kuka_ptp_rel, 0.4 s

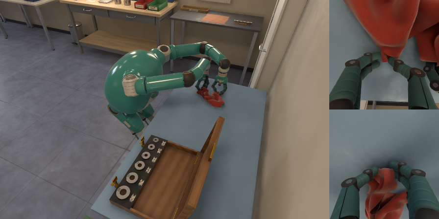R joints 134 11 -84 72 103 -83 32, 428 192 17, 0 1 -100, 55 83 1, 25, tips 0 -22 145, 12 19 147, -12 21 147. L joints 107 66 -65 96 -88 94 -127, 556 202 16, 0 -1 -100, -100 2 0, 16, tips 0 17 145, 12 -15 146, -12 -16 146. Torso joints 323. Base. Camera 651 -1062 931, -29 68 -67, 92 39 0

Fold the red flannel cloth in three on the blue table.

R: PTP_REL {A1 -0.07, A2 -0.16, A3 -0.04, A4 -0.28, A5 -0.05, A6 0.02, A7 -0.13}
R: GRIP(11.5)
R: SET_thumb({thumb_x 0.0, thumb_y 5.8, thumb_z 0.0})
R: SET_index({index_x 0.0, index_y -5.7, index_z 0.0})
R: SET_middle({middle_x 0.0, middle_y -5.2, middle_z 0.0})
L: PTP_REL {A1 -0.13, A2 0.05, A3 -0.02, A4 -0.02, A5 -0.06, A6 -0.10, A7 -0.10}
L: GRIP(5.3)
L: SET_thumb({thumb_x 0.0, thumb_y -5.8, thumb_z 0.0})
L: SET_index({index_x 0.0, index_y 6.0, index_z 0.1})
L: SET_middle({middle_x 0.0, middle_y 5.0, middle_z 0.1})
